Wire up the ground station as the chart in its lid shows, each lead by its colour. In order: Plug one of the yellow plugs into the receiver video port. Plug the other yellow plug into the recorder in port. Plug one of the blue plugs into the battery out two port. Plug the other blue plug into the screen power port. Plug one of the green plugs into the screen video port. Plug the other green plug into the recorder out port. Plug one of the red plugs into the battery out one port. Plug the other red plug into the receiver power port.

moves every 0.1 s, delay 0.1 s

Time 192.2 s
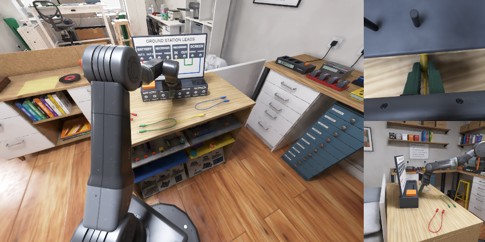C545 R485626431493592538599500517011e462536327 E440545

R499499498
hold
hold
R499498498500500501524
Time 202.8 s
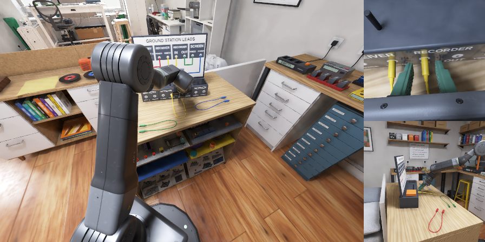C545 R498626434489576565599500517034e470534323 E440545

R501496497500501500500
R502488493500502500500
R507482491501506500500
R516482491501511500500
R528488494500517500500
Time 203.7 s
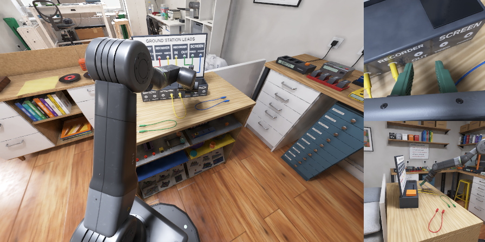C545 R518619432515575565597500478034e472533321 E440545

R550504504502527499500
R549505503502527499500
R549505503501527498500
R549504502501527498500
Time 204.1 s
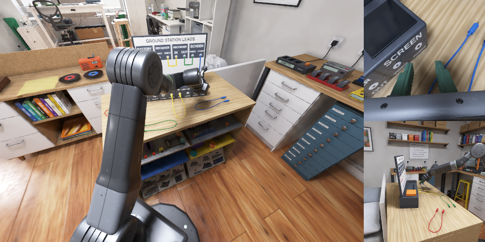C545 R540621434539574555581500441034e477541329 E440545

R549504501501527498500
R543504501501524499500
R535503501501520499500
R523501500501513499500
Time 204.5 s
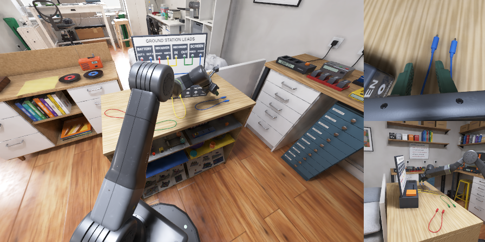C545 R557623434556573539557500418034e482550336 E440545

R510500499500506499500
hold
hold
hold
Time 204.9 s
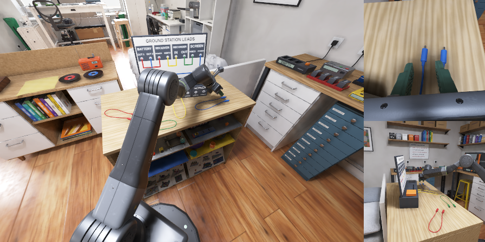C545 R564623435561572532547500412034e484555339 E440545

hold
hold
R498500500
hold
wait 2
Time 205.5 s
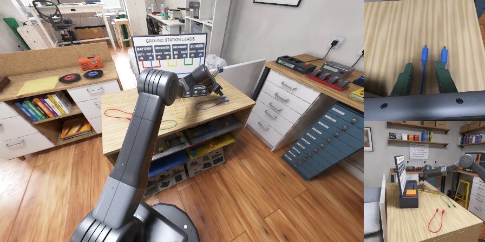C545 R563624435561572532547500412034e484556339 E440545

R506508503
R513517507500501500500
R517521508500502500500
R515517507
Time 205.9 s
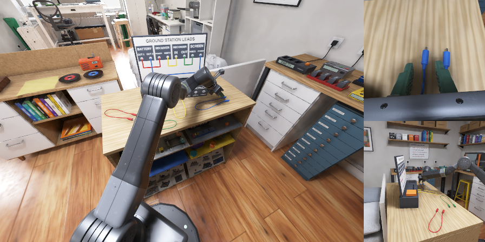C545 R568630437562572531546500411034e487563343 E440545

R512513505
R508509503
R504504501
hold
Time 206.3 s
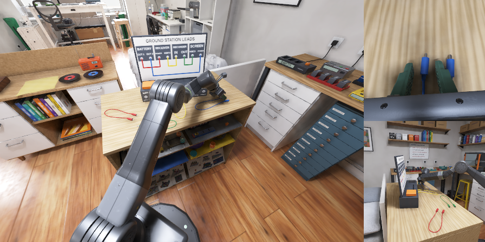C545 R572635439562572531545500411034e490568345 E440545

R499499500
hold
R499499499500501500466
R499499499
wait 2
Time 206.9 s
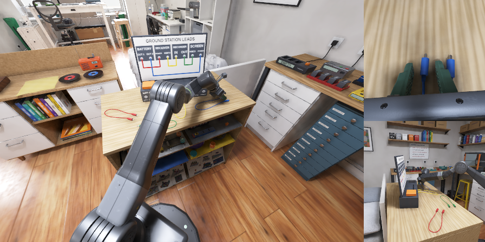C545 R572635439562572531545500410032e490569345 E440545

hold
hold
hold
hold
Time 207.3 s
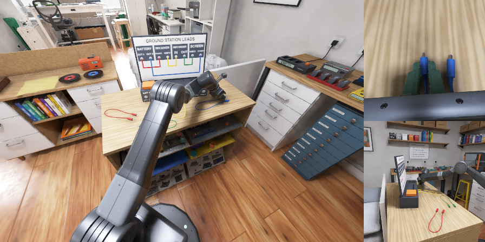C545 R572635439562572531545500410012e490569345 E440545

R493491497500498500500
R485483495500495500500
R473479493500491500500
R463481491500488500500
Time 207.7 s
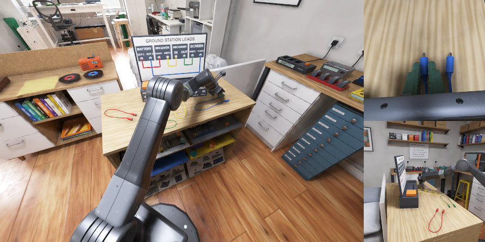C545 R566629438560572535551500414012e486560341 E440545

R454482490500485500500
R449485490500483500500
R447487490500483500500
R447489490500482501500
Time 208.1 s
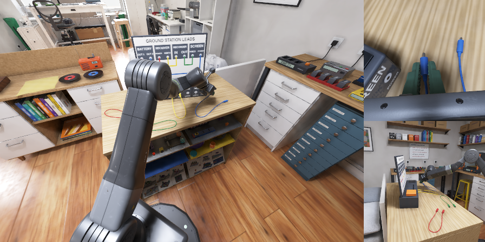C545 R545623434550572549570499429012e477543331 E440545

R446490490500482501500
R446492490499482501500
R445494490498483501500
R445495490498483501500
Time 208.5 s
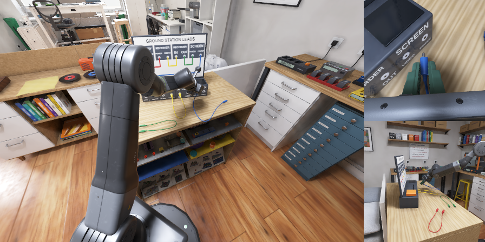C545 R522619430535573559587500450012e469532321 E440545

R445497489498482501500
R445499489497482502500
R444501489498482501500
R444503490499483501500
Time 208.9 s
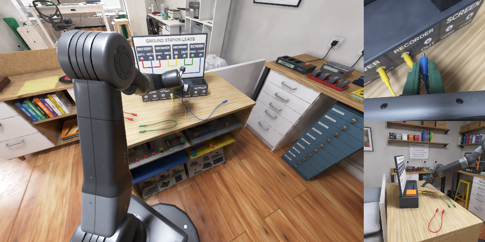C545 R498619425517575564597499475012e461526314 E440545

R445505490499483501500
R445507489499482500500
R445509489501483500500
R448511491502484501500
